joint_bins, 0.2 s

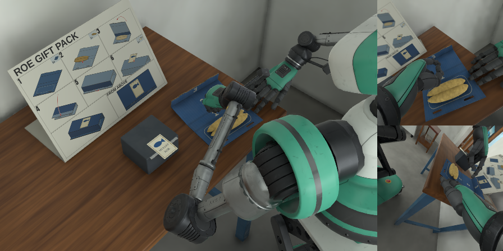R joints 83 34 -107 72 139 -53 -94, 488 -70 790, -1 15 -99, -26 96 15, 31, tips 55 104 74, 27 143 98, 4 156 98, -18 144 99, -40 123 85. L joints 23 35 -34 126 14 -87 66, 458 120 875, 6 -22 -97, -96 -28 0, 0, tips 33 -78 94, 29 -110 121, 5 -40 64, -10 -38 59, -22 -37 54. Torso joints 260. Base. Camera -379 595 1953, 59 -25 -77, -40 -92 -1

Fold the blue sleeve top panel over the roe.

128 128 128 128 128 128 128 43 128 128 128 127 128 127 127 127 129 128 129 127 128 128 128 164 109 115 95 128 110 114 0 128 128 128 128 128 128 128 128 128 128 128 128 128 128 128 128 128 128 128
